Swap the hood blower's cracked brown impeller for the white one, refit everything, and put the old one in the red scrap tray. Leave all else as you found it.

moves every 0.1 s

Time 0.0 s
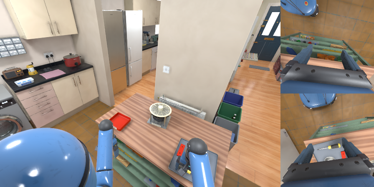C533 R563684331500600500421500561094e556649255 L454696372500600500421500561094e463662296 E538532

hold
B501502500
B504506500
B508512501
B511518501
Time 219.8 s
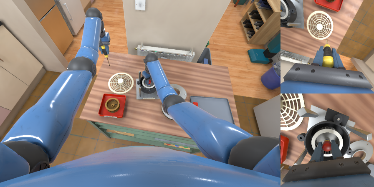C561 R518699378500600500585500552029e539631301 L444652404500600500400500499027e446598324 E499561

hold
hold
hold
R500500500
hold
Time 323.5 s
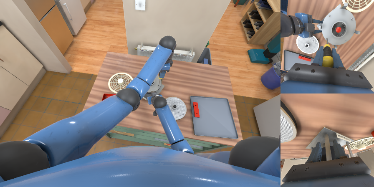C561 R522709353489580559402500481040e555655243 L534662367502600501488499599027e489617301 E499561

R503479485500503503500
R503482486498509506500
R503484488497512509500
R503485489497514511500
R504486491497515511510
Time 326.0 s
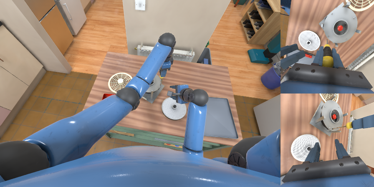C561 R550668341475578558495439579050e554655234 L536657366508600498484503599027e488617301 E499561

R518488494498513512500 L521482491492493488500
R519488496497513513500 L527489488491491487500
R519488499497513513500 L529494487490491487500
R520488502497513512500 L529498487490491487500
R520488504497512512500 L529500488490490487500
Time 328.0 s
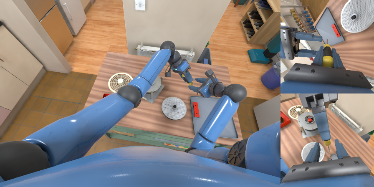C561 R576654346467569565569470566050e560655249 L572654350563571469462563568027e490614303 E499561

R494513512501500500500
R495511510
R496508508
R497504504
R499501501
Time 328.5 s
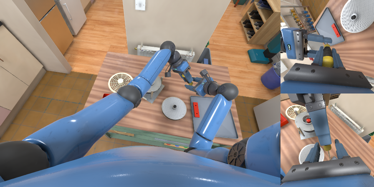C561 R574659350467568565569470566050e559655249 L572654350563571469462563568027e490614303 E499561

hold
R500500500500500500460
R500500500500500500460
R500499499500500500460
R500499499
R500500500500500500460
R500500500500500500469
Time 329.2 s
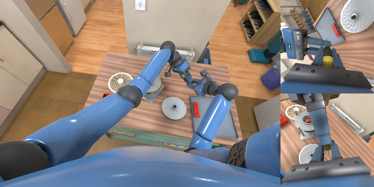C561 R574659350467568565569470566025e559655249 L572654351563571469462563568027e490614303 E499561

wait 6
L500500500500500500525
hold
hold
hold
hold
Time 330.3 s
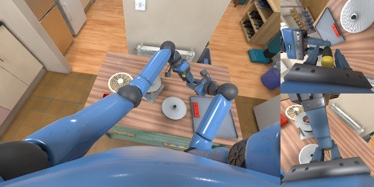C561 R574659351467568565569470566024e559655249 L572654351563571469462563568052e490614303 E499561

hold
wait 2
B501500495
B506500481
B511499465
B514498455
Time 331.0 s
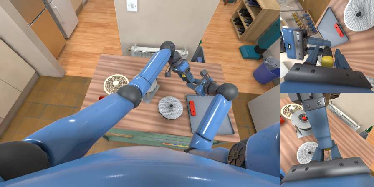C561 R575659351467568566569470566024e560655250 L572654351563571469462563568052e489614303 E499561

B514498457
B510499469
B504500487
hold
hold
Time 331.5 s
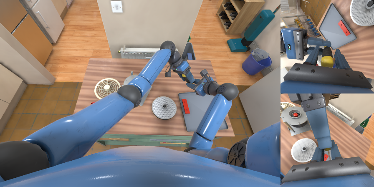C561 R574659350467568565569470566024e559655249 L572654350563571469462563568052e490614302 E499561

hold
hold
hold
hold
hold
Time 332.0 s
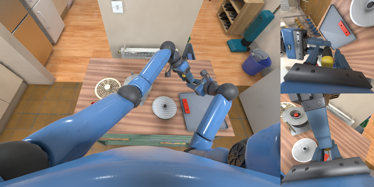C561 R574659350467568565569470566024e559655249 L572654350563571469462563568052e490614302 E499561

hold
hold
L489488503
L481478509
L476473513
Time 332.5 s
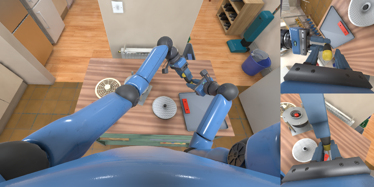C561 R574659351467568565569470566024e559655250 L568649353563571469462563568052e488614304 E499561

L475473513
L474478511500500503500
R501501498500500499500 L476487505501499506485
R508510490498498494500 L480508496502498509500
R516521481495496489500 L484530488502497513500
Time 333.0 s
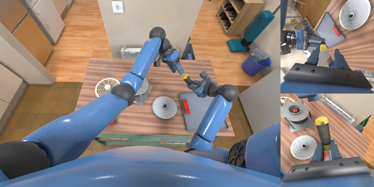C561 R577662348470572563565467568024e559655248 L554644355556578472454557568040e484616305 E499561

R521526476493495487500 L488543483503497516500
R524528474492494486500 L490548482505498517500
R524528474492492486500 L492549481506498517500
R523528473491491486500 L493549481506497517500
R523528473490491487500 L494548482507498516500
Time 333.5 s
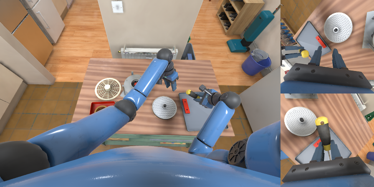C561 R590678333483586547545464582024e557655244 L549671346529594483435533569037e485627293 E499561

R523528473490491488500 L494548482508499516500
R522527474490490489500 L494548482509499516500
R521528475489490490500 L494546482509499515500
R521528475489489491500 L495537486508500512500
R521528475488489492500 L495527490506500509500
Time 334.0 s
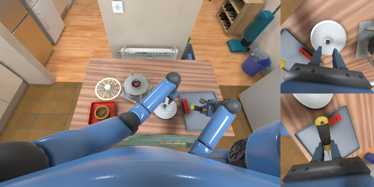C561 R601692321492595529524474594024e556655243 L546693338505600497430505571037e488634282 E499561

R519529477488489493500 L497514494504500505500
R517530479488488494500
R515531481488487494500 L500500500
R513531483489488495500
R508528489491491497500
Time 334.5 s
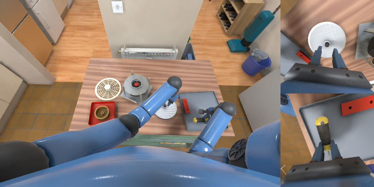C561 R610710309499600506499494600024e558655245 L545697336500600501430500571037e488635280 E499561

R503523495494495499500 L500499500
R500519499
R500515500500499500500
R499508500
R499502499
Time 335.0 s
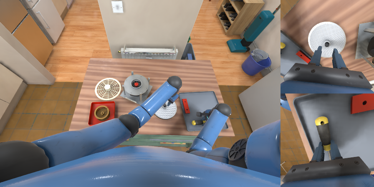C561 R611719308500600500494500600024e560655247 L545697336500600501430500571037e488635280 E499561

hold
hold
R500500500
hold
L501500500
R501500501
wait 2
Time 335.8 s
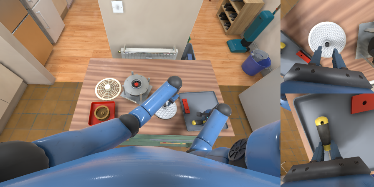C561 R611719308499600500494500600024e560655247 L545697336500600501430500571037e489635280 E499561

hold
R500501500500500499510 L501513501499500500500
R500501500500500499509 L501525501
L500526501
R500500500 L500522501
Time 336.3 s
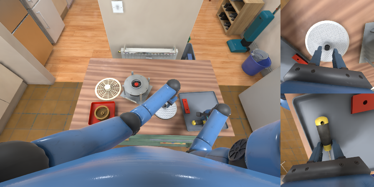C561 R611720308500600500494500600034e559655247 L546706336500600499430500571037e490633281 E499561

L500519500
L500516499
L500509499
L500503500
hold
